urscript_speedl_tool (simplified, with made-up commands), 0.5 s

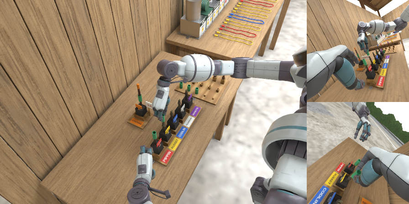R -27 1028 829, -1 100 -1, -47 -1 -88, 7, tips 22 38 153, 24 75 155, 9 55 79. L -84 1028 564, 11 83 55, 15 54 -83, 68, tips 21 -14 153, 30 -102 155, 6 -102 155. Base. Camera 1242, -5 74 67, 100 7 0

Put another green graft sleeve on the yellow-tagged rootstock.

right: speedl(in_tool([0.002, -0.001, 0.009, -0.04, 0.00, 0.00]), a=5)
right: rq_move(255)
right: set_thumb([0.000, 0.000, 0.000])
right: set_index([0.000, 0.000, 0.000])
right: set_middle([0.000, 0.000, 0.000])
left: speedl(in_tool([0.000, 0.000, 0.000, 0.00, 0.00, 0.00]), a=5)
left: rq_move(108)
left: set_thumb([0.000, 0.000, 0.000])
left: set_index([0.000, 0.000, 0.000])
left: set_middle([0.000, 0.000, 0.000])
set_base([0.000, 0.000, 0.000])
